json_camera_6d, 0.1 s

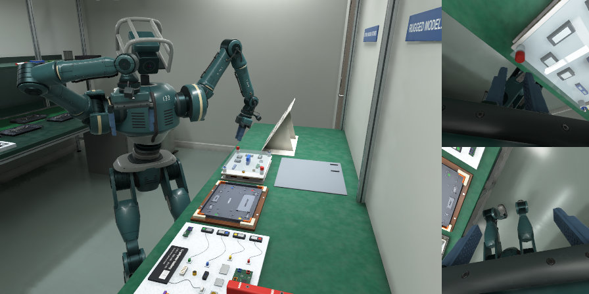R -287 -58 1013, 0 95 32, -89 14 -44, 110. L 96 -51 1687, -31 92 24, 24 32 -92, 26. Base. Camera 616, 0 -95 -32
{"right": {"position": [-0.287, -0.058, 1.013], "rotation": [0.460, 0.286, -0.840, -0.888, 0.144, -0.438], "gripper": 0.110}, "left": {"position": [0.096, -0.051, 1.687], "rotation": [0.920, 0.223, 0.322, 0.243, 0.319, -0.916], "gripper": 0.026}, "base": [0.000, 0.000, 0.000]}

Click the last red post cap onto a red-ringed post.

{"right": {"position": [-0.287, -0.058, 1.013], "rotation": [0.461, 0.287, -0.840, -0.888, 0.144, -0.438], "gripper": 0.110}, "left": {"position": [0.099, -0.062, 1.688], "rotation": [0.923, 0.205, 0.327, 0.251, 0.323, -0.912], "gripper": 0.026}, "base": [0.000, 0.000, 0.000]}
